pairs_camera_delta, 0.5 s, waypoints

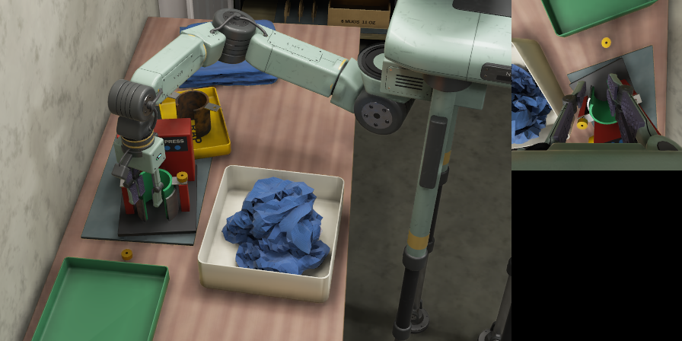R -223 49 1744, 2 73 68, -90 -28 33, 36. Base. Camera 1354, -2 -73 -68

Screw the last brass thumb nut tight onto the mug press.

position x=-29 y=+43 z=-1 rotation rx=-1.3 ry=-41.3 rz=-38.5 | base forward=+0 left=+0 turn_left=+0.0
